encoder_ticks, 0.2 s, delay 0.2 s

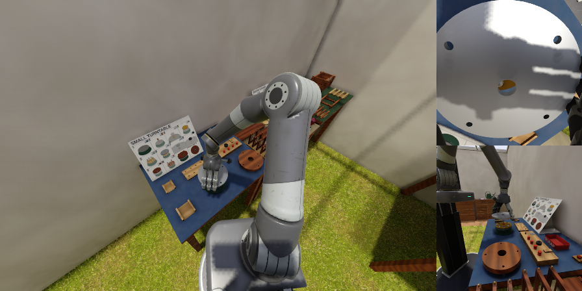R joints 16 37 39 122 -44 44 -130, 463 145 934, -9 3 -100, -96 27 10, 152, tips 0 -104 168, 30 91 177, 0 95 175, -30 91 177. Torso joints 837. Base. Camera 18 150 1703, 66 -6 -75, -9 -100 0
2230,2468,2494,3432,1550,2544,571,152,0,-104,168,30,91,177,0,95,175,-30,91,177,837,0,0,2048

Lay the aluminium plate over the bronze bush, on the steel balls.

2199,2527,2438,3416,1509,2490,612,152,0,-80,178,30,74,183,0,83,179,-30,72,183,837,0,0,2048
